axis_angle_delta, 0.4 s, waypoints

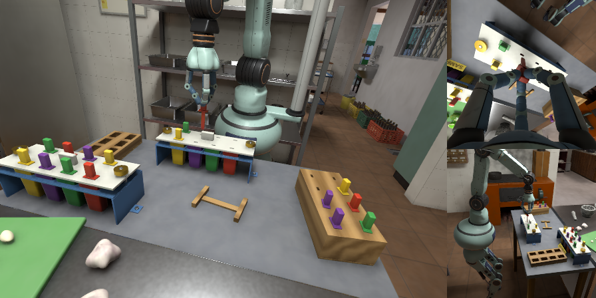R 340 -77 208, 0 1 -100, -10 99 1, 8, tips 0 -10 145, 12 7 145, -11 6 146. Base. Camera 947 177 383, -86 -24 -45, -31 95 8

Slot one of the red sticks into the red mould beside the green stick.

position: 0.1 -0.2 -2.5; gripper: 0.0; thumb: 0.0 0.9 -0.5; index: -1.5 -0.6 -0.8; middle: 1.7 -0.7 -1.0
base: 0.0 0.0 0.0
